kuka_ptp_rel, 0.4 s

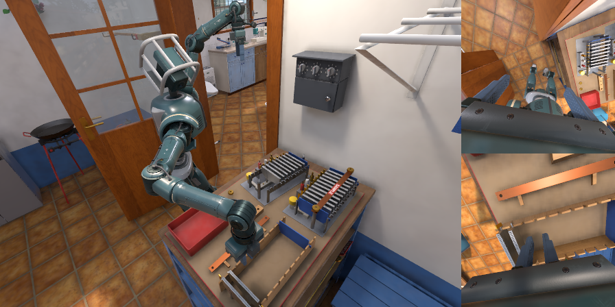R joints 74 104 -78 69 -83 87 22, 237 -717 1026, 2 2 -100, 84 55 2, 19. L joints 160 9 -135 55 -23 115 -148, 396 131 1448, 0 0 -100, 0 -100 0, 110. Torso joints 451. Base. Camera 193 -1086 1683, 7 82 -57, 99 -14 -9

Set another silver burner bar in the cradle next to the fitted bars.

R: PTP_REL {A1 -1.38, A2 -4.09, A3 -0.06, A4 -17.02, A5 0.73, A6 -0.42, A7 -14.45}
